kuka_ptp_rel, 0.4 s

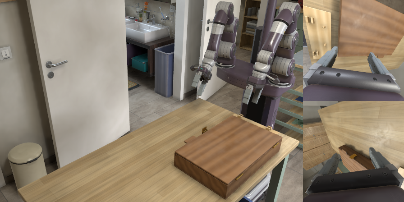R joints -13 -2 38 123 -3 -27 -86, 465 -93 202, 73 19 -66, -65 -11 -75, 94. L joints 4 9 1 130 4 21 -97, 417 208 230, 32 0 -95, 95 0 32, 94. Torso joints 777. Base. Camera 1702 842 953, -61 -64 -47, -73 69 0

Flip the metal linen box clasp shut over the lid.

END
